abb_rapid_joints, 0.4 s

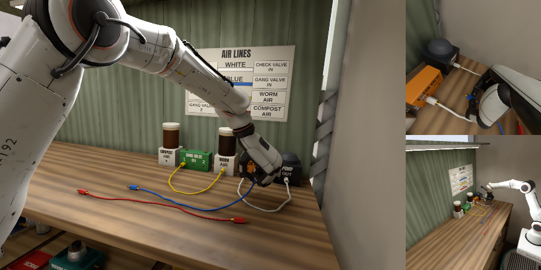R joints 18 25 85 -40 60 75, 706 -260 40, 28 22 -94, 0 -97 -22, 0, tips 25 50 155, 27 78 157, 9 65 87, -14 62 78, -32 60 71. Torso joints 376. Base. Camera 6 -312 329, 93 32 -19, 34 -94 4
MoveAbsJ [18.4,24.5,85.4,-40.5,60.1,74.6], vmax, fine, tool0;
g_MoveTo 0.0;
Set_thumb [25.2,49.8,154.6];
Set_index [26.9,77.5,157.0];
Set_middle [9.4,64.6,87.1];
Set_ring [-14.2,62.2,77.6];
Set_little [-32.0,60.4,70.6];
Set_torso [376.4];
Set_base [0.0,0.0,0.0];

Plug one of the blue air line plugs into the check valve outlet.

MoveAbsJ [18.1,26.1,83.5,-40.6,60.5,74.7], vmax, fine, tool0;
Set_thumb [26.3,60.2,149.4];
Set_index [28.4,67.6,151.0];
Set_middle [9.4,64.6,88.1];
Set_ring [-15.2,62.0,78.4];
Set_little [-31.0,59.8,71.2];
Set_base [0.1,0.0,0.0];
